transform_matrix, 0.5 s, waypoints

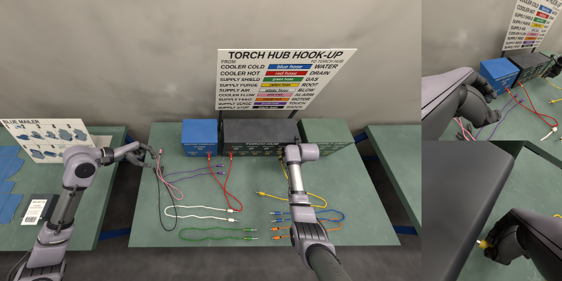R 501 -400 57, 17 49 -86, -5 -86 -50, 8, tips 14 34 125, 21 58 126, 5 56 126, -12 43 56, -28 40 51. L 421 243 278, -29 -63 -72, -95 27 14, 23, tips 15 -28 124, 22 -66 125, 5 -66 125, -11 -40 66, -27 -38 59. Base. Head 0 64. Camera 222 0 873, 44 0 -90, 0 -100 0
right matrix: 0.985 -0.046 0.165 0.501 -0.122 -0.864 0.488 -0.400 0.120 -0.501 -0.857 0.057; gripper: 0.008; thumb: 0.014 0.034 0.125; index: 0.021 0.058 0.126; middle: 0.005 0.056 0.126; ring: -0.012 0.043 0.056; little: -0.028 0.040 0.051
left matrix: -0.103 -0.953 -0.286 0.421 -0.725 0.269 -0.635 0.243 0.682 0.142 -0.718 0.278; gripper: 0.023; thumb: 0.015 -0.028 0.124; index: 0.022 -0.066 0.125; middle: 0.005 -0.066 0.125; ring: -0.011 -0.040 0.066; little: -0.027 -0.038 0.059
base: 0.000 0.000 0.000
head: 0.000 1.116

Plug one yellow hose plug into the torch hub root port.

right matrix: 0.982 -0.034 0.186 0.527 -0.122 -0.864 0.488 -0.398 0.144 -0.502 -0.853 0.062; gripper: 0.000; thumb: 0.020 0.074 0.105; index: 0.019 0.036 0.116; middle: 0.005 0.036 0.115; ring: -0.012 0.042 0.056; little: -0.027 0.040 0.051
left matrix: -0.104 -0.953 -0.286 0.422 -0.725 0.269 -0.635 0.243 0.681 0.141 -0.718 0.279
head: 0.001 1.116
